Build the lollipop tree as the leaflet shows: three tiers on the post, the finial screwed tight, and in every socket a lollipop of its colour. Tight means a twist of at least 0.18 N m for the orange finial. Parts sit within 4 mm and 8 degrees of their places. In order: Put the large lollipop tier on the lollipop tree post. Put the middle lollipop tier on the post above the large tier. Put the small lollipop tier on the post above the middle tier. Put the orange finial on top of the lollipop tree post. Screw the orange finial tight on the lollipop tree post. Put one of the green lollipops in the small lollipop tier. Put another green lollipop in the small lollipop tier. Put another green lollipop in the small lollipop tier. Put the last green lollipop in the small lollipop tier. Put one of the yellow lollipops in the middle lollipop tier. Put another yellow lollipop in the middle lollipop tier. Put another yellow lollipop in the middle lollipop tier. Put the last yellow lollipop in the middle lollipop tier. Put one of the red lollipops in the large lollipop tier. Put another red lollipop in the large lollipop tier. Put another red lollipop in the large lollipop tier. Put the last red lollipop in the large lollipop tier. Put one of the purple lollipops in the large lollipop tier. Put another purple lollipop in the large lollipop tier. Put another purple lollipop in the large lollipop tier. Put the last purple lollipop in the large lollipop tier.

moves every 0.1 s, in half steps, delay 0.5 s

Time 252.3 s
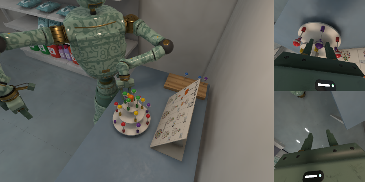C548 R374649344501600500570499429045e333594405 L484696406509587452594509533041e545626456

L502472518500498500500
L519478518500494500500
L539486516503490499500
L568488518504482499500
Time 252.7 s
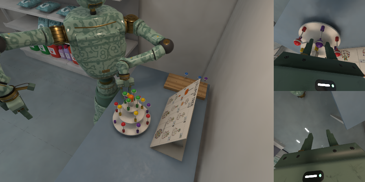C548 R374649344501600500570499429045e333594405 L484694407509587452594509533041e545625456

L592490522506476500500
L604490525506472500500e550478573
L606492525506472500500e543478575
L606494525506472500500
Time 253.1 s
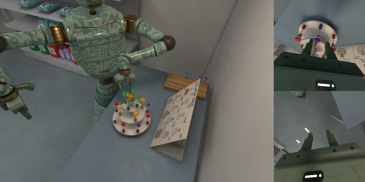C548 R374649344501600500570499429045e333594405 L487688411510587452593509536041e548621458

L608494526506472502500
L606498530506474502500
L605500533506474500500
L604500537506476500500
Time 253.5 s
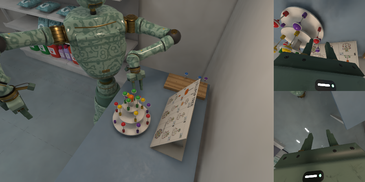C548 R374649344501600500570499429045e333594405 L504686415517589457586508550041e557618471

L601502538506476502500
L600502540504476501500
L601504545504478501500
L599506544504478501500
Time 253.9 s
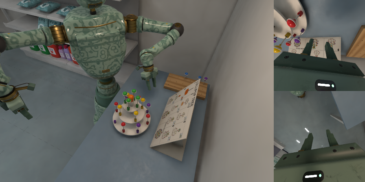C548 R374649344501600500570499429045e333594405 L531685422524591467572506569041e565616490

L599506544504478501500
L599504544504480501500
L599504544503480503500
L599504544503480503500
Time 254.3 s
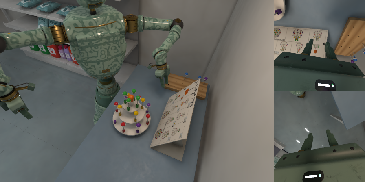C548 R374649344501600500570499429045e333594405 L553686431528593475559504581041e567616507

L599504544504482501500
L598502542504482501500
L598502542501484503500
L600500542501484503500
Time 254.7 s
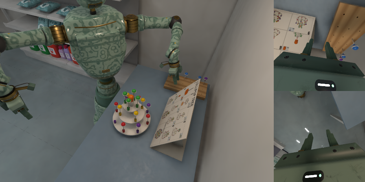C548 R374649344501600500570499429045e333594405 L572687440529594481547503588041e567617520

L600500540502486501500
L599502538502486501500
L597504537502486501500e508496471
L590504534502488501500
